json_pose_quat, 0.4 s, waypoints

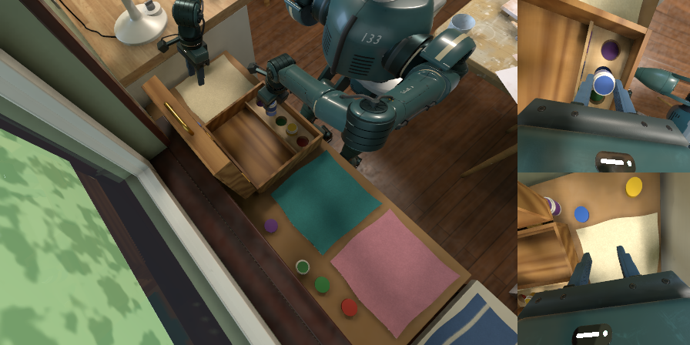R 470 -320 156, 25 0 -97, 2 -100 1, 46. L 323 -108 84, 2 -26 -97, -100 -8 0, 36. Base. Camera 635 324 829, -14 -33 -93, -77 63 -10
{"right": {"position": [0.470, -0.320, 0.156], "rotation": [0.002, 0.992, 0.009, 0.126], "gripper": 0.046}, "left": {"position": [0.323, -0.108, 0.084], "rotation": [0.088, 0.729, -0.673, 0.095], "gripper": 0.036}, "base": [0.000, 0.000, 0.000]}

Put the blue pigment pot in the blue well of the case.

{"left": {"position": [0.322, -0.111, 0.069], "gripper": 0.026}}
